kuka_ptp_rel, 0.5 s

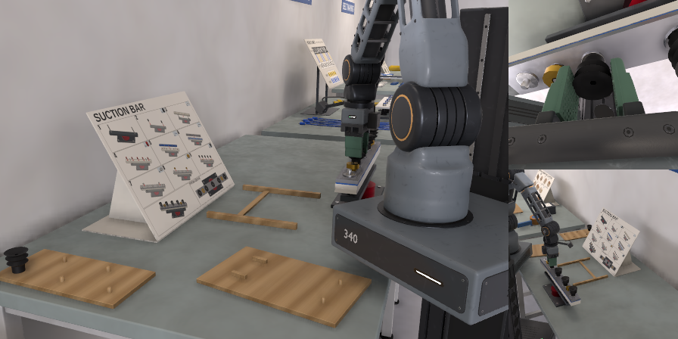R joints 110 12 130 0 38 -53, -58 -316 152, 0 0 -100, -84 -54 0, 37. Torso joints 540. Base. Camera 711 551 416, -47 -84 -27, -87 49 0

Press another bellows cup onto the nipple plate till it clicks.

PTP_REL {A1 -0.09, A2 -0.07, A3 0.35, A4 -0.12, A5 -0.39, A6 0.19}
GRIP(51.3)
